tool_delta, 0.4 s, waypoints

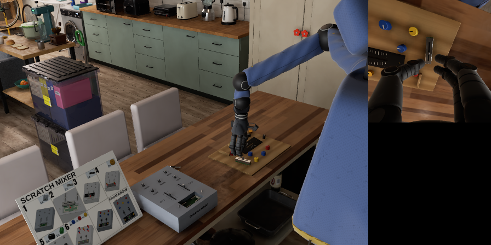R 226 1013 1689, -2 100 0, -52 -1 -85, 22, tips 0 -23 177, 15 21 178, -15 21 178. Base. Camera 1087, -2 45 89, 100 5 0

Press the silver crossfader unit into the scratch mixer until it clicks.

R505498513500500501486t500507498i500495499m500495499 B500500500
